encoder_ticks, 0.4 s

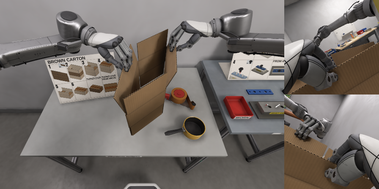R joints 76 68 -90 91 1 44 85, 633 -134 1254, -4 59 -81, 19 80 57, 0, tips 17 42 133, 25 55 135, 5 56 136, -11 58 132. L joints 67 58 -72 94 -21 62 96, 516 58 1254, -30 -50 -81, 21 80 -57, 0, tips 18 -46 132, 24 -60 135, 7 -57 135, -11 -56 130. Torso joints 897. Base. Head 0 52. Camera 133 -6 1589, 62 0 -79, 0 -100 0
2908,2821,1025,3087,2057,2553,3017,0,17,42,133,25,55,135,5,56,136,-11,58,132,2807,2712,1225,3115,1814,2756,3135,0,18,-46,132,24,-60,135,7,-57,135,-11,-56,130,897,0,0,2048,2047,2636

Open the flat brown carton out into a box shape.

2904,2822,1027,3080,2061,2554,3013,0,17,79,114,19,31,122,6,40,126,-10,42,124,2809,2705,1223,3110,1814,2757,3137,0,16,-78,115,20,-33,120,6,-45,128,-11,-53,129,897,0,1,2048,2047,2636
